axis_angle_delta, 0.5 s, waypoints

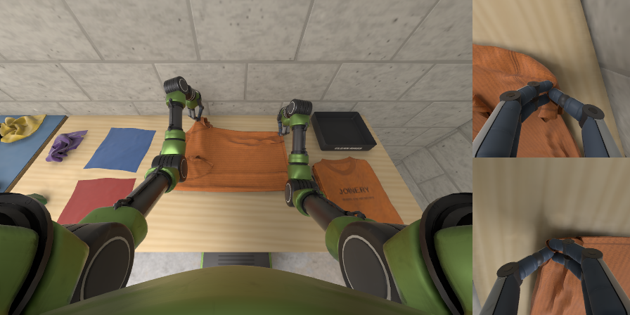R 691 -249 48, 0 0 -100, -98 -21 0, 0, tips 0 -5 141, 12 6 144, -12 7 144. L 757 211 95, 0 0 -100, 85 -53 0, 0, tips 0 5 142, 12 -7 145, -12 -8 145. Base. Head 0 58. Camera 104 0 721, 53 0 -85, 0 -100 0

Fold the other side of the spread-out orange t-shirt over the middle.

right position: 0.0 0.0 0.0; thumb: 0.0 1.5 -0.8; index: 0.0 -1.3 -0.6; middle: 0.0 -1.3 -0.6
left position: 0.3 2.2 -0.4; rotation: 0.01 0.04 -1.00 3.4; thumb: 0.0 0.2 0.1; index: 0.0 0.1 0.0; middle: 0.0 0.1 0.0
base: 0.0 0.0 0.0
